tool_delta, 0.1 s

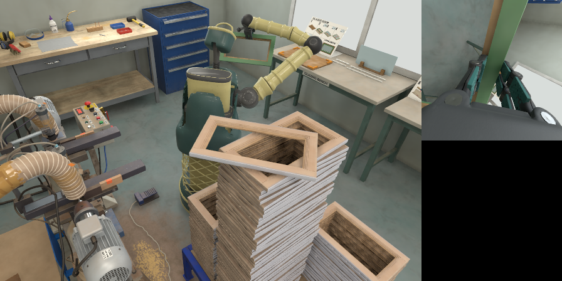R 300 777 2288, 20 67 72, 18 -75 64, 30. Base. Camera 1153, 0 62 78, 100 0 0

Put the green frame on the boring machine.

R499501499501500500470 B471499522
